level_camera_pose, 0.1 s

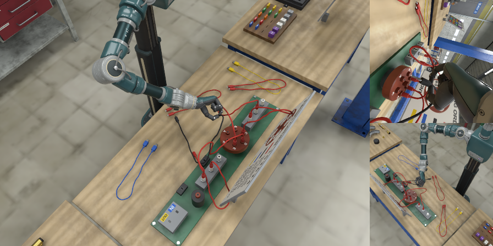R 102 1199 776, 67 45 -58, 65 0 76, 0, tips 18 36 106, 23 54 109, 6 45 62, -10 43 56, -22 42 51. Base. Camera 2181, -4 85 53, 100 5 0
R526800444567545442565500576000t500500500i500500500m500500500r500500500l500500500 B500500500

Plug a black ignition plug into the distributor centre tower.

R533799440573531439564501577000t501510495i498490494l501499501
